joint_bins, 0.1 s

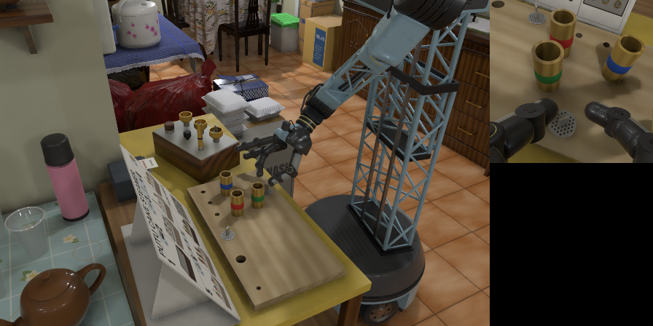R joints -70 94 -25 123 16 -70 129, 519 267 882, 71 32 -63, 47 -88 9, 27, tips 0 -26 176, 30 124 157, 0 24 178, -30 125 157. Torso joints 848. Camera 828 1239 1595, -20 -81 -55, -97 24 -1

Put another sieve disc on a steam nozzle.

129 131 128 126 126 126 126 45 128 128 128 128 128 128 128 128 128 128 128 128 128
